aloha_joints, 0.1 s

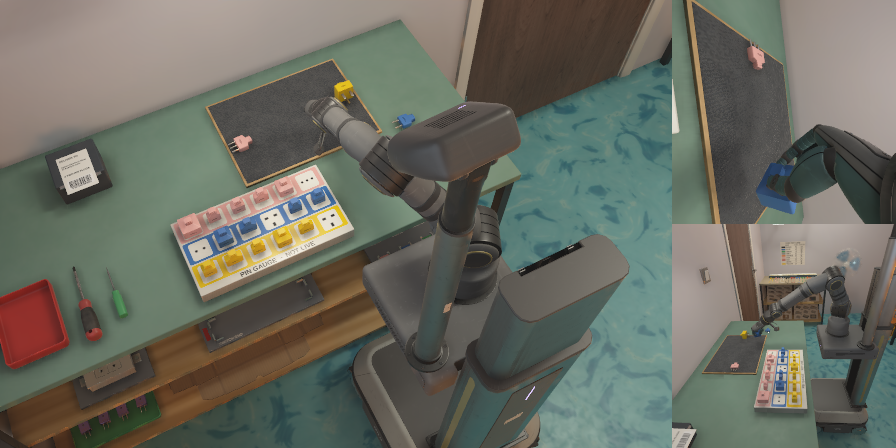R joints -64 36 -54 107 4 12 -8, 555 87 101, 15 -48 -86, 94 33 -2, 4, tips 12 27 104, 13 51 105, 6 37 56. Torso joints 486. Base. Camera -456 517 1415, 48 -21 -85, -44 -90 -3
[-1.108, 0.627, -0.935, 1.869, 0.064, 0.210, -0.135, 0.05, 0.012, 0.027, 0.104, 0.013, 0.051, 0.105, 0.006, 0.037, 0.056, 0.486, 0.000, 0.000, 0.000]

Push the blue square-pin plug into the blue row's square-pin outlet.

[-0.816, 0.416, -0.605, 1.791, 0.175, 0.456, -0.443, 0.00, 0.016, 0.058, 0.089, 0.019, 0.022, 0.089, 0.006, 0.037, 0.055, 0.486, 0.000, 0.000, 0.000]
